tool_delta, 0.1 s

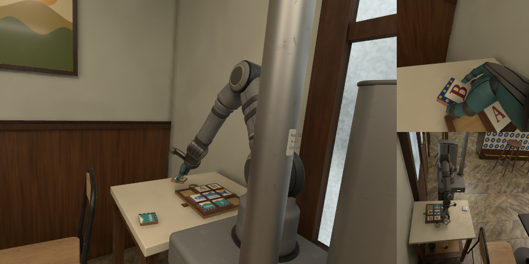R -53 345 911, -44 89 13, 29 0 96, 33, tips 12 8 104, 12 71 105, 6 37 53. Base. Camera 405, 1 15 99, 100 -8 0

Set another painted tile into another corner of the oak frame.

R487491493490500521485t501511499i500489499m500500500 B500500500
